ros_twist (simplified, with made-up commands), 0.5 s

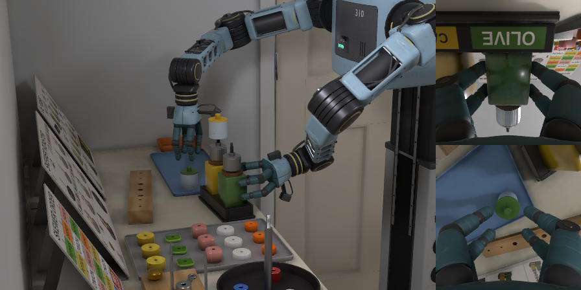R 501 -188 925, 1 0 -100, 56 83 1, 39, tips 19 -27 131, 19 28 131, -19 28 131, -19 -27 130. L 440 22 895, 97 1 -22, -1 100 0, 49, tips 19 33 130, 19 -33 131, -19 -32 131, -19 33 131. Base. Camera 1055 1568 1521, -33 -90 -30, -94 35 -2

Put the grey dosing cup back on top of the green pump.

right_twist: {linear: {x: -0.003, y: 0.000, z: -0.063}, angular: {x: 0.00, y: 0.00, z: 0.00}}
right_gripper: {position: 0.052}
right_thumb: {thumb_x: 0.000, thumb_y: -0.014, thumb_z: 0.000}
right_index: {index_x: 0.000, index_y: 0.010, index_z: -0.001}
right_middle: {middle_x: 0.000, middle_y: 0.011, middle_z: 0.000}
right_ring: {ring_x: 0.000, ring_y: -0.014, ring_z: 0.000}
left_twist: {linear: {x: 0.000, y: 0.000, z: 0.000}, angular: {x: 0.00, y: 0.00, z: 0.00}}
left_gripper: {position: 0.034}
left_thumb: {thumb_x: 0.000, thumb_y: 0.000, thumb_z: 0.000}
left_index: {index_x: 0.000, index_y: 0.002, index_z: 0.000}
left_middle: {middle_x: 0.000, middle_y: 0.000, middle_z: 0.000}
left_ring: {ring_x: 0.000, ring_y: -0.002, ring_z: 0.000}
cmd_vel: {linear: {x: 0.000, y: 0.000}, angular: {z: 0.000}}
